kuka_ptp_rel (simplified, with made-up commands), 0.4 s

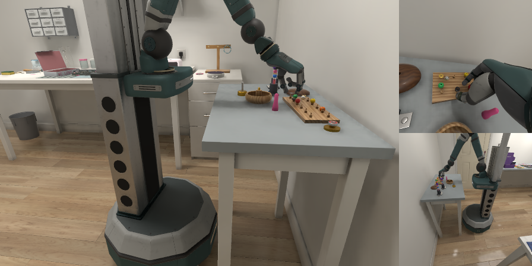R joints 4 17 131 -10 28, 553 -3 851, 16 28 -95, 90 -44 2, 12, tips 15 28 124, 15 66 125, 6 44 74. Torso joints 526. Base. Camera 477 -845 1033, -27 88 -39, 96 28 -3

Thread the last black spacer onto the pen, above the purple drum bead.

PTP_REL {A1 -0.38, A2 4.09, A3 -1.72, A4 -2.36, A5 0.28}
GRIP(11.9)
